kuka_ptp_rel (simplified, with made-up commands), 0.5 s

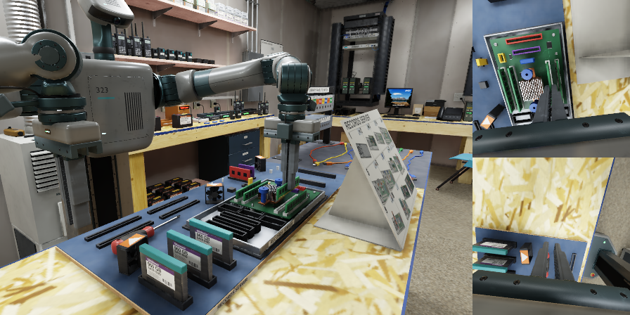R joints 86 58 -75 121 -86 101 -30, 508 -306 108, 0 0 -100, -100 -5 0, 13. L joints 103 27 -105 87 102 -81 -29, 670 136 85, 0 0 -100, 100 5 0, 3. Torso joints 636. Camera 993 -475 325, -61 75 -24, 78 63 0

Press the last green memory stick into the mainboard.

R: PTP_REL {A1 0.17, A2 -0.01, A3 0.08, A4 -0.05, A5 0.19, A6 0.14, A7 0.00}
L: PTP_REL {A1 -1.85, A2 -0.13, A3 -1.61, A4 0.29, A5 -1.49, A6 2.62, A7 0.38}
L: GRIP(0.5)
SET_torso({t1 -1.8})
